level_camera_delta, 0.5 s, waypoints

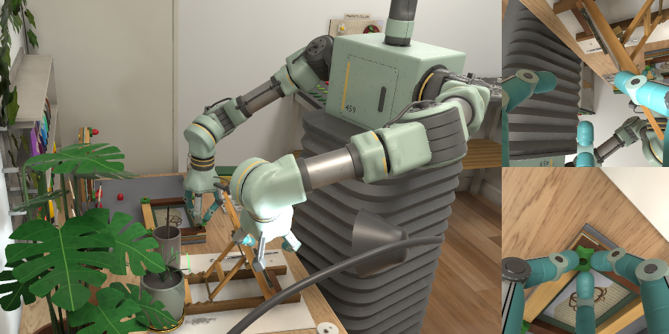R -89 693 1176, -1 100 0, -92 0 -40, 14, tips 0 -16 145, 12 7 145, -13 8 145. L 70 528 850, 13 75 65, -91 36 -22, 61, tips 0 39 147, 33 -19 146, -33 -19 146. Base. Camera 763, 3 42 91, 100 -6 0

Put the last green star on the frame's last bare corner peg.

R501514500500500500486t500506497i491495495m509495495 L500500500500500500501t500500500i500500500m500499500 B500500500
